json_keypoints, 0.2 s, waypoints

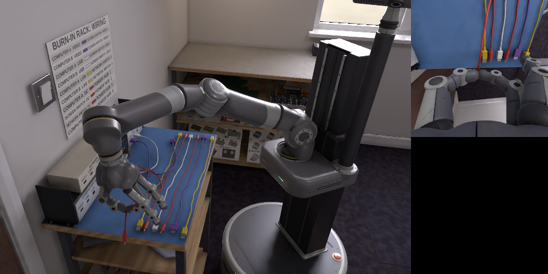R 732 138 77, -13 7 -99, -83 53 14, 0, tips 0 -13 158, 30 95 176, 0 7 162, -30 95 176. Base. Camera 811 856 756, -34 -78 -52, -92 38 3
{"arm": {"points": [747.5, 130.1, 195.8, 740.8, 132.8, 75.6, 724.1, 143.5, 78.4], "thumb": [0.0, -13.2, 158.2], "index": [30.3, 94.7, 176.1], "middle": [0.0, 6.6, 161.6], "ring": [-30.3, 94.6, 176.4]}, "base": [0.0, 0.0, 0.000]}

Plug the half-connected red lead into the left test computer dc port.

{"arm": {"points": [747.8, 128.7, 162.7, 742.1, 131.7, 42.4, 724.9, 142.6, 45.2], "thumb": [0.0, -7.2, 155.2], "index": [30.3, 94.6, 176.1], "middle": [0.0, -4.0, 155.7], "ring": [-30.3, 94.4, 176.5]}, "base": [0.1, 0.0, 0.000]}
